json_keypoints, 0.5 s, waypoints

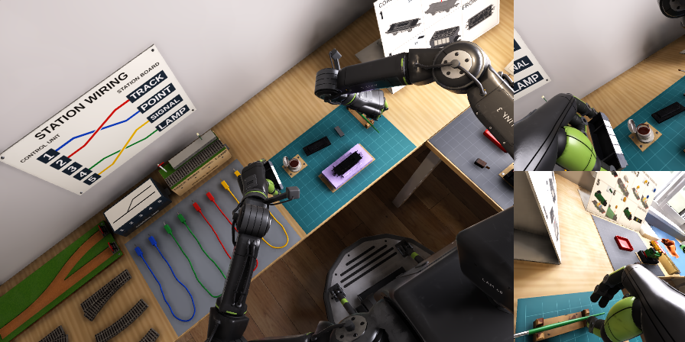R 507 -179 837, -2 -8 -100, -54 -84 8, 19, tips 15 30 124, 24 64 125, 6 64 125, -10 40 66, -22 39 59. L 475 173 895, 11 -34 -94, -98 14 -17, 59, tips 15 4 125, 15 -95 127, 7 -45 63, -10 -43 56, -22 -42 51. Base. Camera 151 237 1825, 36 -4 -93, -51 -84 -16
{"right": {"points": [508.4, -169.6, 956.5, 517.3, -162.9, 835.4, 496.0, -195.9, 838.4], "thumb": [14.8, 29.6, 124.4], "index": [23.9, 63.8, 125.2], "middle": [6.1, 64.4, 125.5], "ring": [-9.7, 40.0, 65.8], "little": [-21.7, 38.8, 59.3]}, "left": {"points": [461.9, 213.8, 1007.0, 436.8, 179.1, 888.2, 513.9, 167.8, 901.4], "thumb": [15.2, 4.2, 125.1], "index": [15.1, -95.1, 126.8], "middle": [6.6, -44.7, 62.9], "ring": [-10.2, -42.6, 55.9], "little": [-22.1, -41.7, 50.7]}, "base": [0.0, 0.0, 0.000]}

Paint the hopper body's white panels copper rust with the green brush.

{"right": {"points": [523.7, -166.9, 949.2, 527.5, -157.9, 828.0, 519.7, -196.8, 831.4], "thumb": [14.6, 29.2, 124.9], "index": [23.4, 63.8, 125.0], "middle": [6.1, 64.8, 125.8], "ring": [-9.8, 40.1, 66.3], "little": [-21.5, 38.9, 59.8]}, "left": {"points": [462.0, 214.1, 1007.0, 444.3, 178.2, 889.4, 506.3, 169.1, 900.1], "thumb": [15.3, -4.4, 126.7], "index": [15.2, -87.8, 128.4], "middle": [6.6, -44.7, 62.8], "ring": [-10.6, -42.1, 56.4], "little": [-21.6, -41.7, 50.9]}}
